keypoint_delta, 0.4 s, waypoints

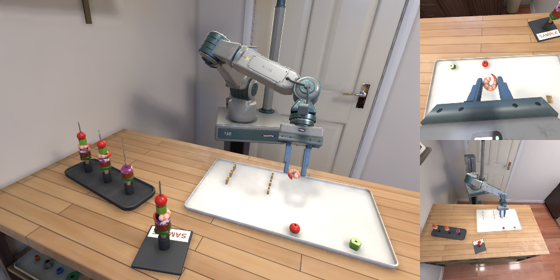R 237 341 550, -18 82 -55, -95 0 31, 33. Camera 471, 1 42 91, 100 -3 0

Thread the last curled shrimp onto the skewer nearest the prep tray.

R414478501451501507473501531
